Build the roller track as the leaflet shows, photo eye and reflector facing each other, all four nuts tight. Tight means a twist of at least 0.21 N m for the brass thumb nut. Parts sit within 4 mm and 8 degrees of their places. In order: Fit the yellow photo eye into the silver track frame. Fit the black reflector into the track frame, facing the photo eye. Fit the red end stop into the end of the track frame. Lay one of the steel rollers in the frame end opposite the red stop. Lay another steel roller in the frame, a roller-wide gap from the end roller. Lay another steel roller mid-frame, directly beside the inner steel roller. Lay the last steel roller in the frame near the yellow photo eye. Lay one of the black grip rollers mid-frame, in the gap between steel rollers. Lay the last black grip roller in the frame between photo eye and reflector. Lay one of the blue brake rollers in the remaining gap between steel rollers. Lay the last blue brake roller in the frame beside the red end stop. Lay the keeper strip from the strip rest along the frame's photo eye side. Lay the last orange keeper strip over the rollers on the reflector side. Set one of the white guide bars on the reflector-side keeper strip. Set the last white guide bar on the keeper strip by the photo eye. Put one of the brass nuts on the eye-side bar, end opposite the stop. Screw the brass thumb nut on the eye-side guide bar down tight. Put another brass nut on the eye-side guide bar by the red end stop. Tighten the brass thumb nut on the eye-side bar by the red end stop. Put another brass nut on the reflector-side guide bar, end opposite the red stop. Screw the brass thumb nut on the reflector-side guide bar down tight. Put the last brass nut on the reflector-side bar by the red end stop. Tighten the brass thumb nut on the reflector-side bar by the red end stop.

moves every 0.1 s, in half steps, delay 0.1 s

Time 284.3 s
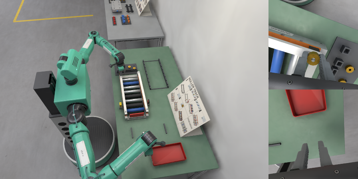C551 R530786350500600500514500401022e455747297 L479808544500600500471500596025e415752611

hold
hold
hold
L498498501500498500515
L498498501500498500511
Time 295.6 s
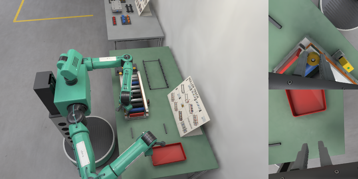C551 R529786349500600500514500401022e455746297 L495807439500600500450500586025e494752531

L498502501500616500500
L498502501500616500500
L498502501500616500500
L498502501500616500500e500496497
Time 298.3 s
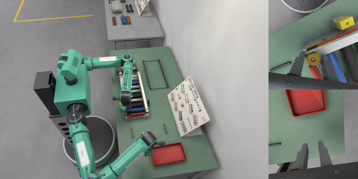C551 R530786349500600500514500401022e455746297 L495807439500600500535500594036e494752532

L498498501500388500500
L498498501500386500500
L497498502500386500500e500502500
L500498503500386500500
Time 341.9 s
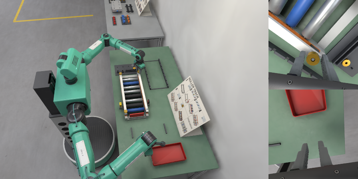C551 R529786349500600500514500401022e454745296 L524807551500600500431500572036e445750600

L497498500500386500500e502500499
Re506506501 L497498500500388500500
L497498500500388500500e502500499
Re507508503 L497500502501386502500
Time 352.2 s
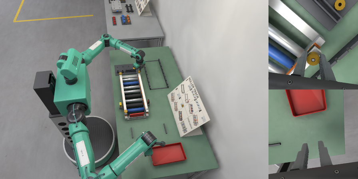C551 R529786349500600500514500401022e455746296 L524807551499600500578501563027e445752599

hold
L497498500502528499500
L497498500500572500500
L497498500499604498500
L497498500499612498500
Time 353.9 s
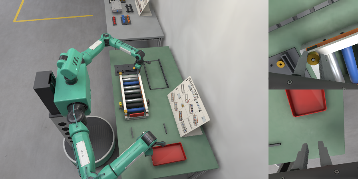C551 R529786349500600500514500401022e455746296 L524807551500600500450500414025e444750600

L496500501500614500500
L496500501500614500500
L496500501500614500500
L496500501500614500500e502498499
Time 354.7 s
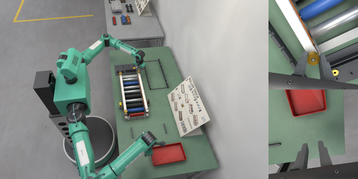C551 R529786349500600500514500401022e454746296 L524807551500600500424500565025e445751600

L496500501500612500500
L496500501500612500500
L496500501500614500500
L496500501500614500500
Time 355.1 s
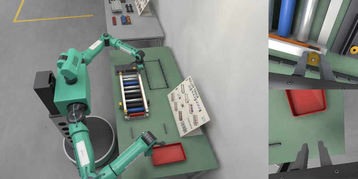C551 R529786349500600500514500401022e455746296 L524807551500600500484500599025e445750600

L496500501500586500500
L496500501500542500500
hold
hold
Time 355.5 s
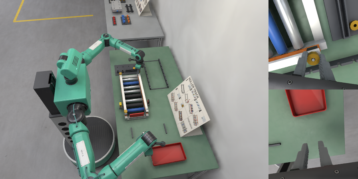C551 R529786349500600500514500401022e455746296 L524808551500600500533500594025e444751600

L496500501500498500514
L496500501500498500511
hold
L498498501500500500500
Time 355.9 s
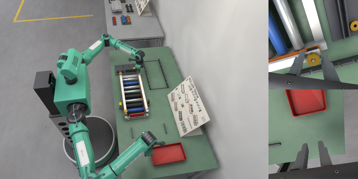C551 R529786349500600500514500401022e455746296 L523808551500600500532500595036e444751600

hold
L500498500500472500500
L498498501500428500500e503498498
Re504500502 L497498500500396500500
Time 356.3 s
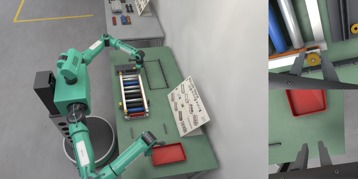C551 R529786349500600500514500401022e455745296 L524808551500600500510500599036e445751600

L498498501500388500500e502500499
Re507508503 L498500501500386500500
L500496500502386499500e506492498
Re507508503 L497500500501386502500
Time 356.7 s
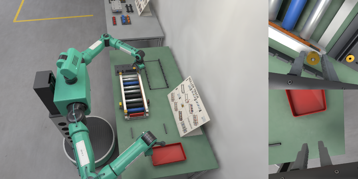C551 R529786350500600500514500401022e455747296 L524808551500600500435500576036e445751600

L498494501500386500500e503498498
L496498501500386500500
L494504502500388500500
L500498500500388500500e503504498
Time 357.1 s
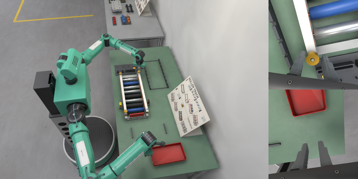C551 R529786349500600500514500401022e455746296 L523808551500600500400500504036e444752600

L500498500500386500500
L498498501500386500500e502500499
L496500501500386500500
L497498500500386500500e504498499
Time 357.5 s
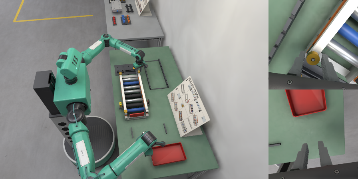C551 R529786349500600500514500401022e454745296 L524808551500600500422500438036e445752600

Re505504504 L497500500500386500500
L498498501500386500500
L498494501500388500500
L497500502500388500500
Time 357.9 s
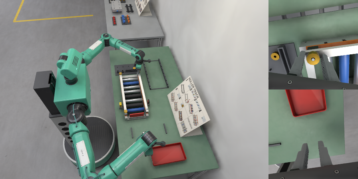C551 R529786349500600500514500401022e455745296 L524807551500600500493500400036e444751600

L498498501500386500500
L499500498500386500500
L499500498500386500500e505504496
L498498501500386500500
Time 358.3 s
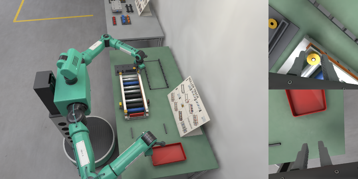C551 R529786349500600500514500401022e454745296 L524808550500600500575500433036e445753599

L497498502500386500500e500500500
L496500501500388500500
L498498501500388500500
L498498501500386500500e502502499
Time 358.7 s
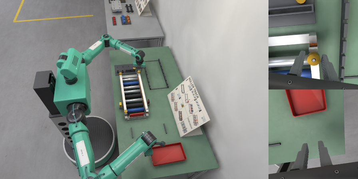C551 R529786349500600500514500401022e454745296 L524808551500600500600500498036e445753599

Re507506503 L498498501500386500500
L497498500502414499500e503500498
Re507506503 L497498500502458499500
Le502496499
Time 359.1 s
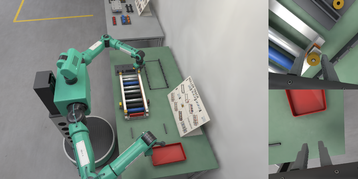C551 R529786349500600500514500401022e454745296 L524807551500600500578500562036e445753599

L498500501500500500464
hold
hold
hold
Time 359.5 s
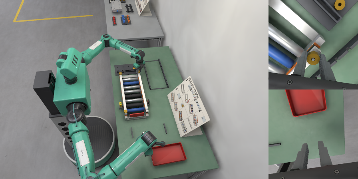C551 R529786349500600500514500401022e454745296 L524807551500600500577500563026e445753599

hold
L496502501500530500500
L496502501498574501500
L497502500498604501500e504498499
Re507510503 L497502500500614500500
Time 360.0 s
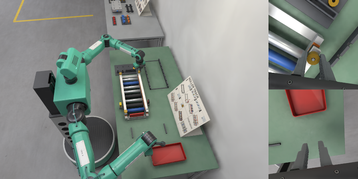C551 R529786349500600500514500401022e455746296 L524807551500600500594500535026e445752599

L497502500500614500500
L496502501500614500500
L496502501500614500500
L496502501500616500500
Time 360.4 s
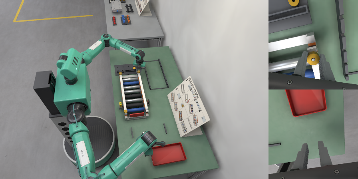C551 R529786349500600500514500401022e455746296 L524807551500600500594500465025e445752600

L496502501500616500500
L496502501500616500500e502498499
L496502501500614500500
L496502501500614500500
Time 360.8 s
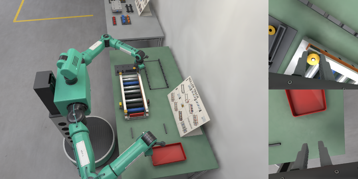C551 R529786349500600500514500401022e455746296 L524807551500600500538500408025e445752600

L496502501500614500500e502500499
Re508506504 L496502501500614500500
L496502501500616500500e508494497
Re504504502 L496502501500616500500
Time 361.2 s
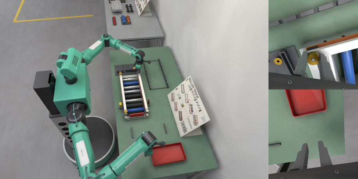C551 R529786349500600500514500401022e455747296 L524807551500600500450500413025e445752600

L496502501500614500500
L496502501500614500500
L496502501500614500500
L496502501500616500500
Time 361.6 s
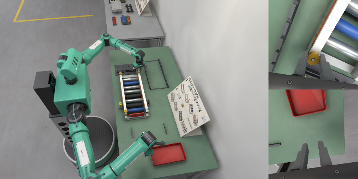C551 R529786349500600500514500401022e455746296 L524807551500600500403500477025e445751600

L496502501500616500500
L496502501500614500500
L496502501500614500500e502500499
L496502501500614500500
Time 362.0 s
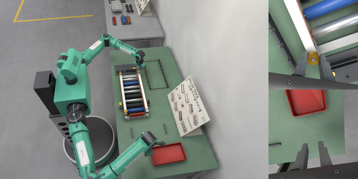C551 R529786349500600500514500401022e455746296 L524808551500600500412500547025e445751600

L496502501500616500500
L496502501500616500500e502502499
Re507506503 L496502501500614500500
L496502501500614500500e502498499
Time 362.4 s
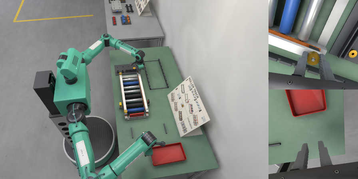C551 R529786349500600500514500401022e454745296 L524808551500600500484500599025e445751600

Re504506502 L497502500500586500500
L497502500500542500500e502498499
Re507510503 L497502500500512500500
Le503496498
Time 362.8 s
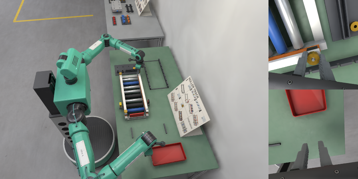C551 R529786349500600500514500401022e454745296 L524808551500600500531500595025e445751600

Re505506504
Le502496499
Re507510503
Le502496499
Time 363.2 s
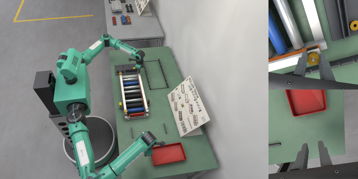C551 R529786349500600500514500401022e454744296 L524808551500600500532500595025e445751599

Re507510503
Le502496499
Re505506504
Le502496499
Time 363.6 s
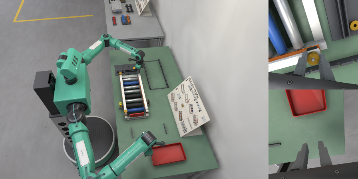C551 R529786349500600500514500401022e454745296 L524808551500600500532500595025e445751599

Re507508503
Le503496498
Re507512503
Le502496499
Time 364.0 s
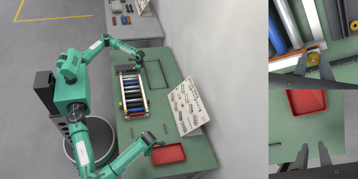C551 R529786349500600500514500401022e455745296 L524808551500600500532500595025e445751599

Re504510502
Le502496499
Re508508504
Le502496499
